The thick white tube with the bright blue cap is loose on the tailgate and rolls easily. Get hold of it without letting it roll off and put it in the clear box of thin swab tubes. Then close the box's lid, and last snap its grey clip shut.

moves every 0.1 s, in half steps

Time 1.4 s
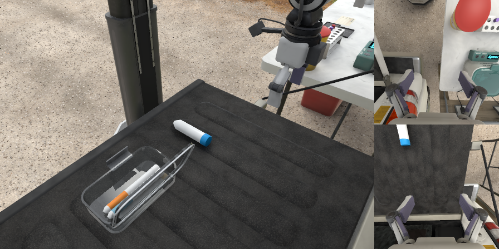C541 R553590376500600500564500577096e502490419 L632574472500600500564500577096e578481517

R497498502500500500496 L497498502
R483504504
R460512509500500500489
R432522514
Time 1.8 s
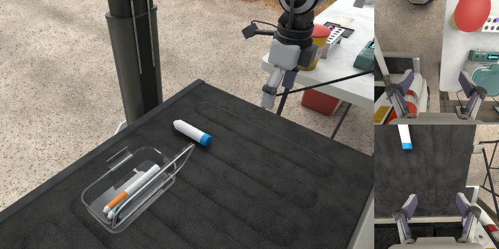C541 R548592377500600500564500577085e501489418 L632574472500600500564500577096e578481517

R407530517500500500492
R392536521
R387540521500500500492
R387540521
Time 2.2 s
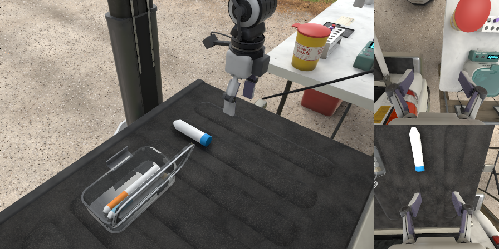C541 R527600381501600500564499577069e491482413 L632574472500600500564500577096e578481517

R386540520498500501496
R395544521
R408548519
R429546514501500502500
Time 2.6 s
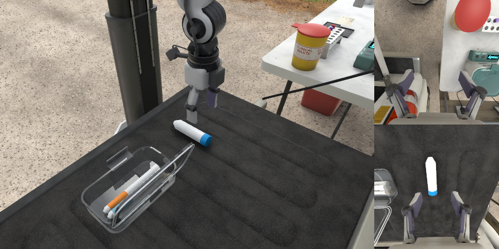C541 R509608385501600500564500577065e479482404 L632574472500600500564500577096e578481517

R450540509
R470528506
R486512505
hold
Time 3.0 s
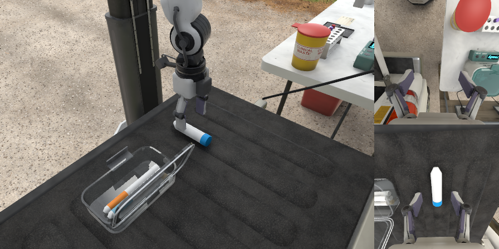C541 R502614385501600500564499577065e476486399 L632574472500600500564500577096e578481517

hold
hold
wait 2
R495498503
hold
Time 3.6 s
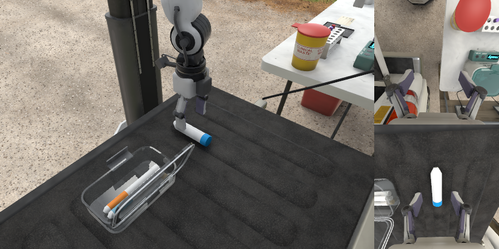C541 R502614386500600500564500577065e476486400 L632574472500600500564500577096e578481517

hold
hold
R498516504498500501490
R498532504498500501485
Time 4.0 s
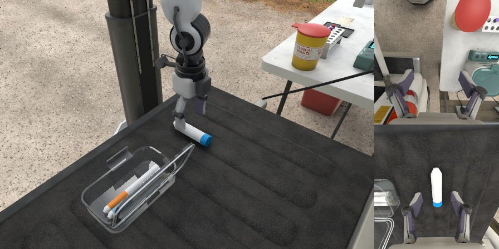C541 R502614386500600500564500577065e476487399 L632574472500600500564500577096e578481517

R496538505
R497534502500500500495
R497530502
R497526502
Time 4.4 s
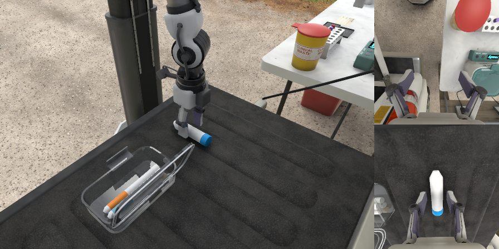C541 R502623386499600500564500577046e480493398 L632574472500600500564500577096e578481517

R498514504499500498500
R498504504
hold
R497498502500500500476
